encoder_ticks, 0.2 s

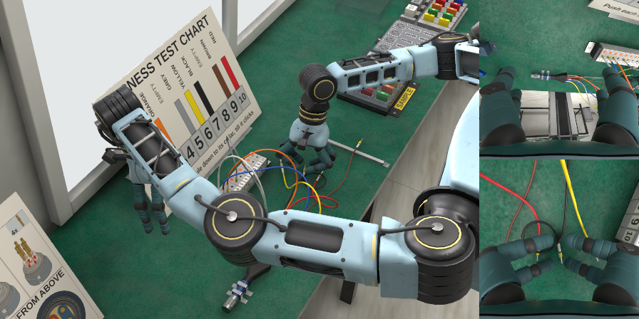R joints 48 46 -65 101 73 -80 34, 443 -153 23, -6 23 -97, 97 23 0, 12, tips 19 -14 109, 19 14 109, -19 14 109, -19 -14 109. L joints 79 19 -65 45 82 -110 127, 560 182 172, -31 -14 -94, 21 -97 8, 112, tips 19 66 131, 19 -66 131, -19 -66 131, -19 66 131. Torso joints 653. Base. Camera 16 854 1121, 36 -61 -70, -85 -52 1
2596,2572,1309,3193,2874,1134,2439,12,19,-14,109,19,14,109,-19,14,109,-19,-14,109,2946,2270,1314,2564,2986,791,3493,112,19,66,131,19,-66,131,-19,-66,131,-19,66,131,653,0,0,2048

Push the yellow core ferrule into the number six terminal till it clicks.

2570,2582,1371,3117,3019,1173,2280,11,19,-14,109,19,14,109,-19,15,110,-19,-15,110,2946,2270,1314,2564,2986,791,3493,112,19,66,131,19,-66,131,-19,-66,131,-19,66,131,653,0,0,2048
